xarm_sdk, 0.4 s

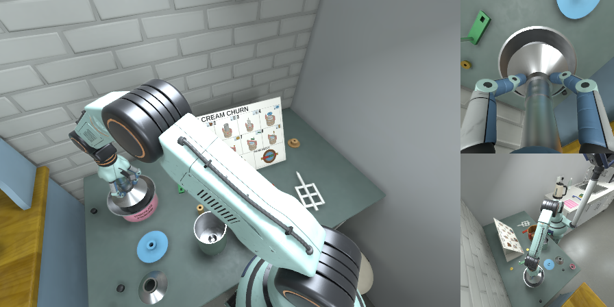R 573 223 157, 0 2 -100, 14 99 2, 46, tips 0 -29 145, 28 16 146, -27 17 146. Base. Camera 29 162 804, 50 -40 -77, -62 -79 0
arm.set_servo_cartesian([572.6, 222.6, 157.5, 179.0, 0.1, 172.2])
arm.set_gripper_position(275)
arm.move_thumb(0.0, -29.0, 145.2)
arm.move_index(27.5, 16.1, 146.3)
arm.move_middle(-27.5, 16.8, 146.2)
base.move(0.0, 0.0, 0.0)

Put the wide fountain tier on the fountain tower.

arm.set_servo_cartesian([572.8, 222.6, 190.7, 179.1, 0.1, 172.2])
arm.set_gripper_position(301)
arm.move_thumb(0.0, -31.0, 145.2)
arm.move_index(29.6, 18.1, 146.3)
arm.move_middle(-29.5, 17.8, 146.2)
base.move(0.0, 0.2, 0.0)
